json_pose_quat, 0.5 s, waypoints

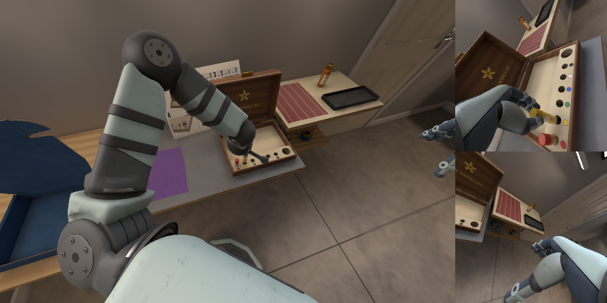R 458 -279 383, -1 0 -100, 100 0 -1, 81, tips 13 -10 103, 18 89 104, 3 90 105, -11 90 102. L 486 110 112, 0 0 -100, -99 -10 0, 10, tips 12 -27 104, 20 -50 106, 5 -50 105, -9 -35 47. Base. Head 24 55. Camera 120 28 650, 52 23 -82, 41 -91 0
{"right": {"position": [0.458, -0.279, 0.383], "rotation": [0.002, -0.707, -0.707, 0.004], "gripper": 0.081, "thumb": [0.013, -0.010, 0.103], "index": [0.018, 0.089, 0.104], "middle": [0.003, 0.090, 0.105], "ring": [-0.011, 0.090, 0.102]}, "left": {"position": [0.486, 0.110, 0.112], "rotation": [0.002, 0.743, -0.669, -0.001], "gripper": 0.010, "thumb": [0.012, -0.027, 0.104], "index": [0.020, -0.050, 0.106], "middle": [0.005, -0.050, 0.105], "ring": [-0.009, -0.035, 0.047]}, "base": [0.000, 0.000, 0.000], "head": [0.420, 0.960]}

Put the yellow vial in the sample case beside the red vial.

{"left": {"position": [0.488, 0.107, 0.095], "gripper": 0.000, "thumb": [0.015, -0.044, 0.098], "index": [0.018, -0.040, 0.102], "middle": [0.005, -0.043, 0.102], "ring": [-0.009, -0.036, 0.046]}}
